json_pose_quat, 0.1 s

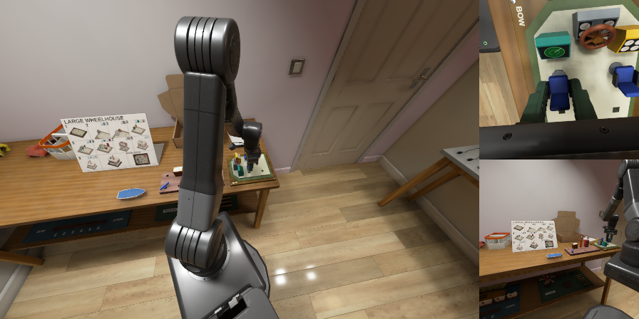R 310 -339 78, 0 0 -100, 93 -36 0, 28. Base. Camera -102 -41 716, 57 -33 -76, -50 -87 0
{"arm": {"position": [0.310, -0.339, 0.078], "rotation": [0.000, -0.824, -0.567, -0.002], "gripper": 0.028}, "base": [0.000, 0.000, 0.000]}

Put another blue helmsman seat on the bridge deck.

{"arm": {"position": [0.310, -0.340, 0.073], "rotation": [0.000, -0.823, -0.568, 0.000], "gripper": 0.001}}
